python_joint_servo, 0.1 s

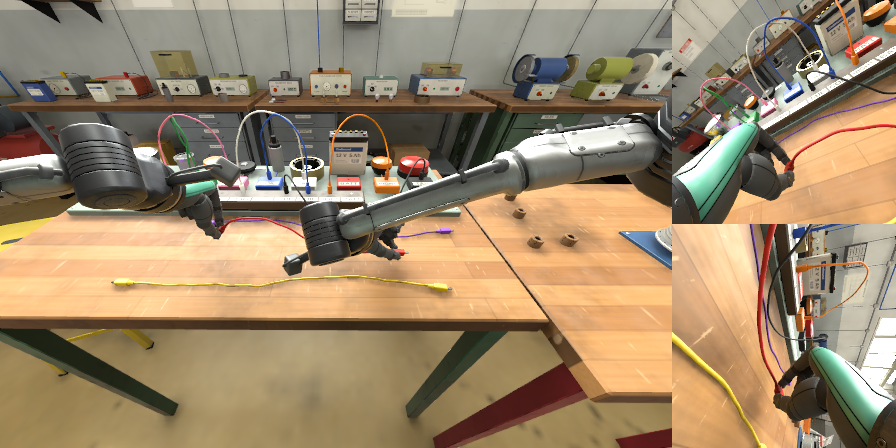R joints 125 17 -117 112 62 -105 79, 499 -114 897, 3 -70 -71, 100 -3 6, 1, tips 14 35 124, 16 58 126, 6 44 67, -10 41 59, -22 41 54. L joints 134 69 -115 129 61 -72 75, 516 228 941, 10 0 -100, -98 -17 -10, 2, tips 13 -34 124, 16 -56 126, 7 -44 68, -10 -41 60, -22 -40 55. Torso joints 170. Base. Head 0 27. Camera 189 0 1222, 77 0 -64, 0 -100 0
right.servo_j([2.186, 0.298, -2.046, 1.959, 1.074, -1.826, 1.375])
right.gripper.move(0.001)
right.move_thumb(0.014, 0.035, 0.124)
right.move_index(0.016, 0.058, 0.126)
right.move_middle(0.006, 0.044, 0.067)
right.move_ring(-0.010, 0.041, 0.059)
right.move_little(-0.022, 0.041, 0.054)
left.servo_j([2.346, 1.205, -2.012, 2.255, 1.057, -1.252, 1.314])
left.gripper.move(0.002)
left.move_thumb(0.013, -0.034, 0.124)
left.move_index(0.016, -0.056, 0.126)
left.move_middle(0.007, -0.044, 0.068)
left.move_ring(-0.010, -0.041, 0.060)
left.move_little(-0.022, -0.040, 0.055)
torso.move(0.170)
base.move(0.000, 0.000, 0.000)
head.move(0.001, 0.471)

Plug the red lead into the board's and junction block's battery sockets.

right.servo_j([2.215, 0.389, -2.015, 2.020, 1.071, -1.782, 1.426])
right.gripper.move(0.000)
right.move_thumb(0.015, 0.040, 0.123)
right.move_index(0.016, 0.054, 0.124)
left.servo_j([2.365, 1.187, -1.959, 2.246, 1.120, -1.265, 1.380])
left.gripper.move(0.000)
left.move_thumb(0.014, -0.038, 0.122)
left.move_index(0.017, -0.051, 0.124)
left.move_ring(-0.010, -0.041, 0.059)
